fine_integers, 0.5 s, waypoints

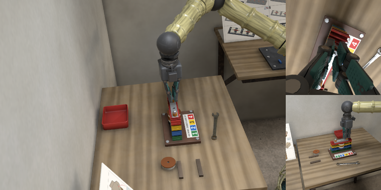R 740 -181 140, 1 0 -100, -99 11 -1, 9. Camera 1057 947 951, -14 -82 -56, -96 24 -11
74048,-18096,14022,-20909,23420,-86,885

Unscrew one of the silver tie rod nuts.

74131,-18052,13852,-28178,13692,-94,34
